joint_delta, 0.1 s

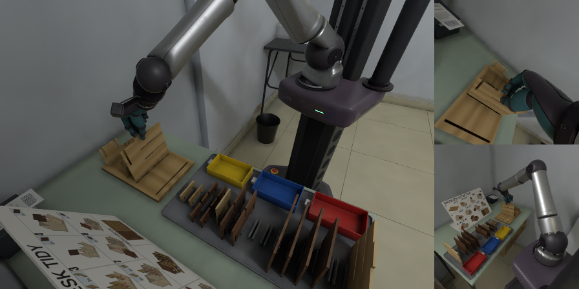R joints 22 48 21 76 -63 55 93, 654 -194 165, -3 -3 -100, 39 -92 1, 0, tips 16 40 124, 22 56 125, 4 55 124, -10 40 66, -21 39 60. Torso joints 681. Base. Camera 767 361 558, -44 -61 -66, -79 61 -5

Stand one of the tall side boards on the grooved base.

R497503495506492490509499t501513495i499494498m500494497r500500500l499500500 B500500500
